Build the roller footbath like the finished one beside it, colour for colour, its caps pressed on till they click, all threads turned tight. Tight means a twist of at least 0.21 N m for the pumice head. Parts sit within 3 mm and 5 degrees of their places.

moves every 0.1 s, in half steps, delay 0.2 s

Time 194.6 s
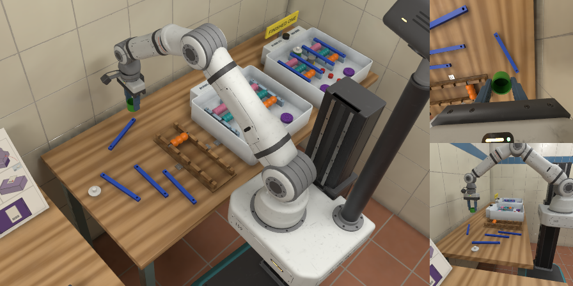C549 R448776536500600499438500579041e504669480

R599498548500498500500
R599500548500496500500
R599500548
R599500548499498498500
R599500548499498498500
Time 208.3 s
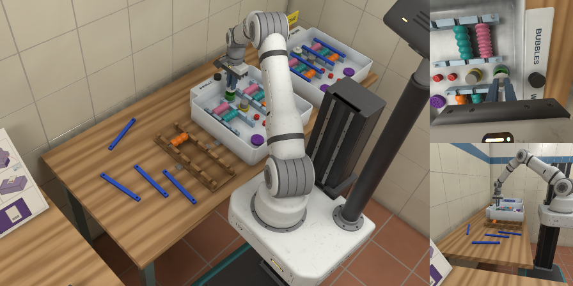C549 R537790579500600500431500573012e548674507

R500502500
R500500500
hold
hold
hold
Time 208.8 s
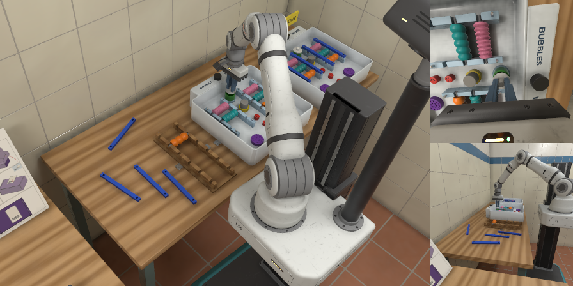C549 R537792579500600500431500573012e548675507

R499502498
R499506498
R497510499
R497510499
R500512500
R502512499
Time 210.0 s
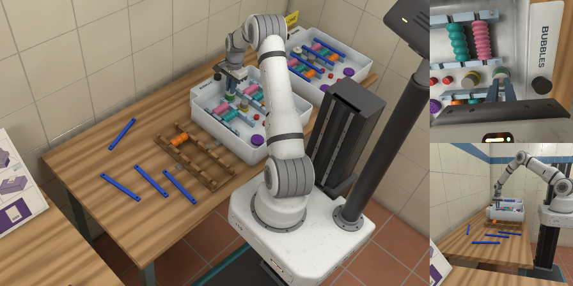C549 R537794578500600500431500573012e548676508

R500530500
R500536500
R499542498
hold
hold
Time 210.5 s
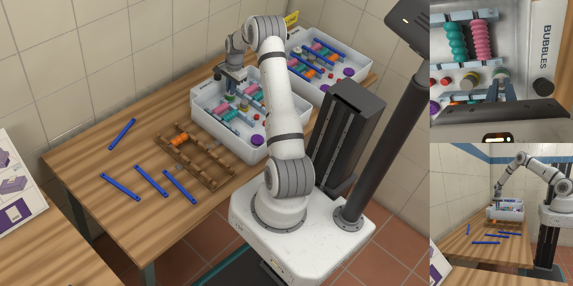C549 R537796578500600501431500573013e547677509

R499520498
R499504498498500501510
R499500498
hold
hold
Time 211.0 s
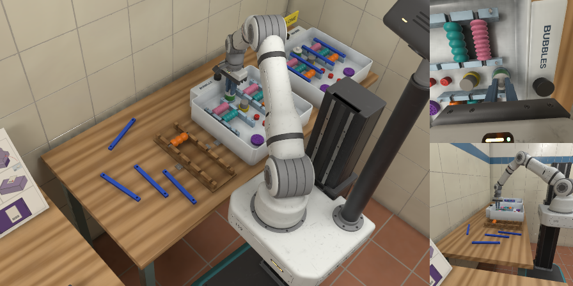C549 R537796578500600500431500573019e548677508

R500496500
R500480500
R495462496500500500522
R476458472
R454464445
R436476427
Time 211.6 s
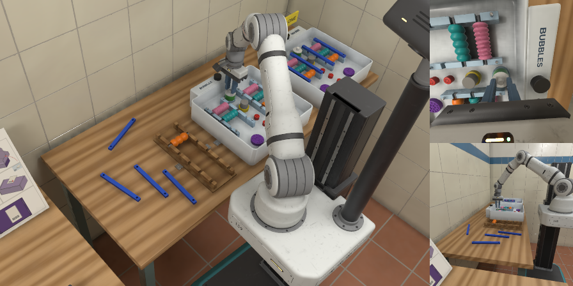C549 R536792578500600500431500573022e548674507

R429488419
R428496418
R428500418
R428502418
R427504419
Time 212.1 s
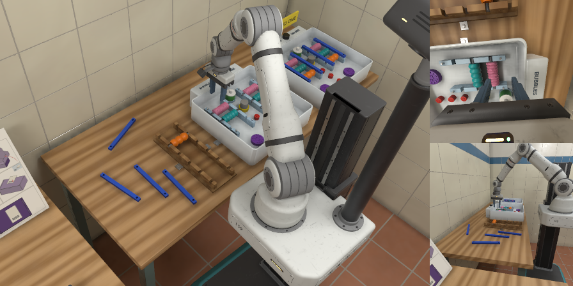C549 R521786560500600500431500573044e539663496

R427506419
R428508418
R428514418
R432520420500500500500
R439530430
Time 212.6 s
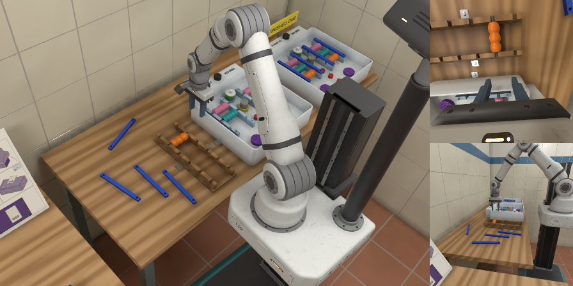C549 R501788538500600500431500573044e528657486

R451538444
R472536467
R489530488
R499520498
R501512502
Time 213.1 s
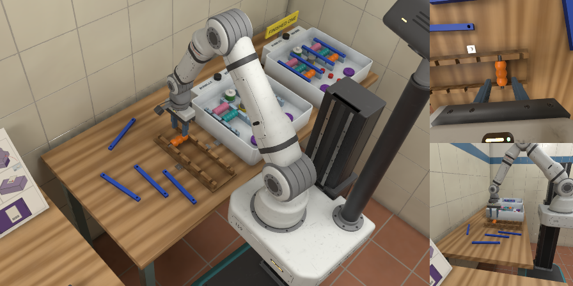C549 R487796522500600500431500573044e517659481

hold
R500502500
hold
hold
hold
R500516500
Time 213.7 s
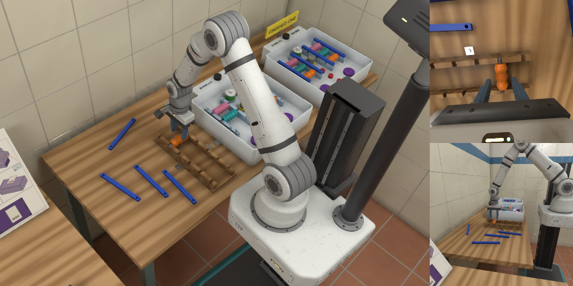C549 R487799522500600500431500573044e516661483

R500532500
R498540501
R500538500
R500526500
R500516500
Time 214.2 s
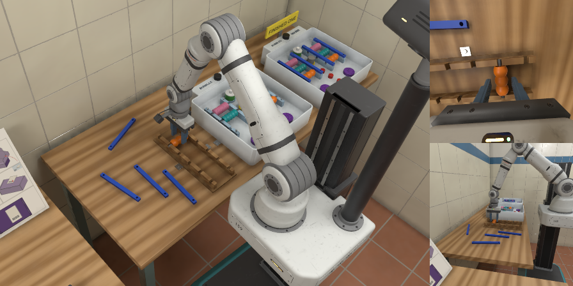C549 R487805522500600500431500573044e514665485

hold
hold
R500500500499500498460
R502500499499500498460
R500500500500500500460
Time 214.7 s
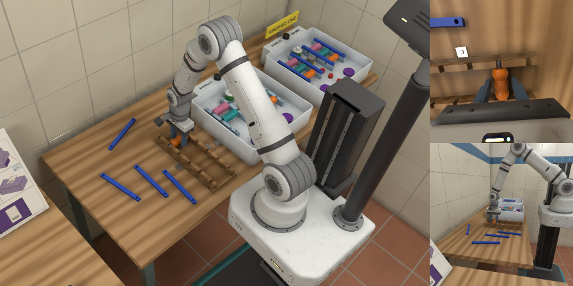C549 R487808522500600500431500573044e513668487

hold
R500496500
R499478498
R502456499
R516428505
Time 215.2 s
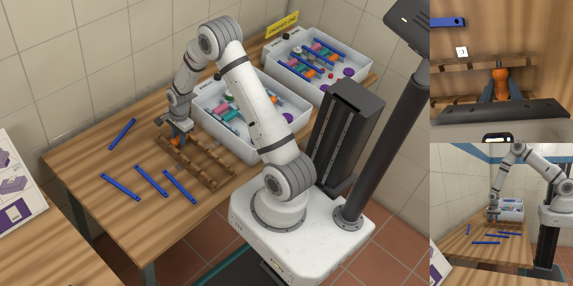C549 R487808522500600500431500573030e513668487

R535414511
R562420520
R585438526
R600458532
R607474533
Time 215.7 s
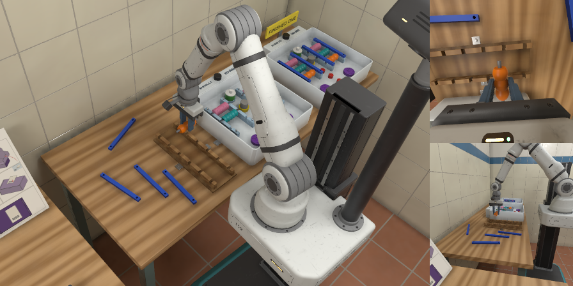C549 R496789525500600500431500573030e523655481

R609484532
R610492534
R610500534
R607510533
R593528528
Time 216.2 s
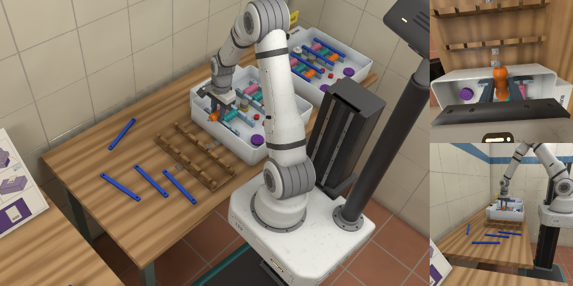C549 R525784533500600500431500573030e540649482

R573546523
R541548515
R514540506
R502524499
R499512498
